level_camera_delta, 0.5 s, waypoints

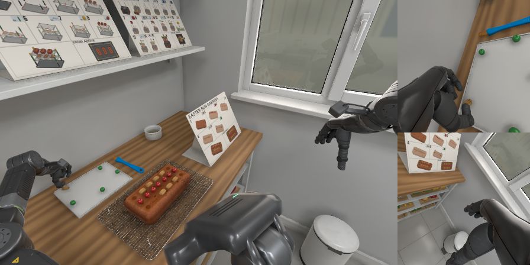R 372 329 436, 0 100 0, 5 0 100, 96, tips 15 -12 123, 21 106 124, 4 106 125, -13 107 122, -28 104 102. L -581 616 604, 0 100 0, 11 0 -99, 16, tips 17 -25 106, 17 -68 107, 6 -44 74, -10 -40 66, -21 -39 60. Base. Camera 679, 0 52 86, 100 0 0

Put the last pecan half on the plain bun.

R500500500500500500500t500500500 L470540506499507500499i500500500m500500500r500500500l500500500 B500500500
